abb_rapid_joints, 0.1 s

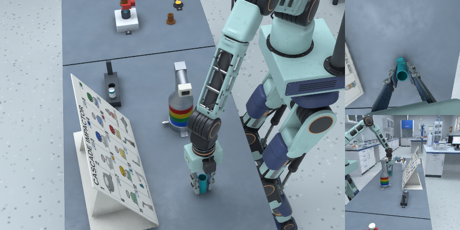R joints -48 48 -3 101 4 31 -61, 381 354 827, 0 -1 -100, -97 -23 0, 27. Torso joints 401. Base. Camera 552 1170 2068, -7 -66 -74, -99 15 -3
MoveAbsJ [-47.8,48.2,-3.0,101.1,3.7,30.9,-60.7], vmax, fine, tool0;
g_MoveTo 26.9;
Set_torso [400.9];
Set_base [0.0,0.0,0.0];

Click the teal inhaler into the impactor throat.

MoveAbsJ [-47.8,47.9,-3.0,101.2,3.6,31.1,-60.6], vmax, fine, tool0;
g_MoveTo 0.5;
Set_base [-0.2,0.2,0.0];
